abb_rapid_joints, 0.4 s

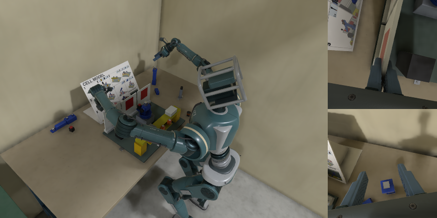R joints 102 35 -85 30 -70 68 -37, 724 -373 252, 62 34 -71, 48 -88 0, 55. L joints 112 36 -115 60 -53 83 -70, 585 250 159, 0 -29 -96, -100 -1 0, 6. Torso joints 291. Base. Camera -174 847 1029, 40 -64 -65, -80 -59 9
T_ROB_R: MoveAbsJ [102.5,35.4,-85.4,29.5,-69.6,67.6,-36.7], vmax, fine, tool0;
T_ROB_R: g_MoveTo 55.2;
T_ROB_L: MoveAbsJ [111.7,36.0,-114.5,60.2,-53.4,83.2,-70.4], vmax, fine, tool0;
T_ROB_L: g_MoveTo 5.8;
Set_torso [291.1];
Set_base [0.0,0.0,0.0];

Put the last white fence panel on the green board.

T_ROB_R: MoveAbsJ [102.5,35.2,-85.4,29.2,-69.6,67.6,-36.8], vmax, fine, tool0;
T_ROB_L: MoveAbsJ [110.7,36.3,-114.6,60.6,-53.8,82.1,-70.5], vmax, fine, tool0;
Set_base [0.0,0.2,0.0];
